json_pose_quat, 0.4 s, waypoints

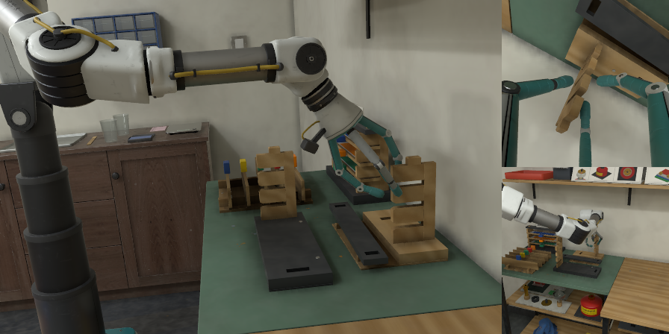R 766 -383 934, 57 0 -82, 0 100 0, 38, tips 0 -26 199, 22 12 199, -22 12 199. Base. Camera 475 -1205 1215, 4 97 -26, 99 -7 -8
{"arm": {"position": [0.766, -0.383, 0.934], "rotation": [0.301, 0.000, 0.954, 0.000], "gripper": 0.038, "thumb": [0.000, -0.026, 0.199], "index": [0.022, 0.012, 0.199], "middle": [-0.022, 0.012, 0.199]}, "base": [0.000, 0.000, 0.000]}

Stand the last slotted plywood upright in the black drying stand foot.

{"arm": {"position": [0.805, -0.381, 0.881], "rotation": [0.301, 0.001, 0.954, 0.000]}}
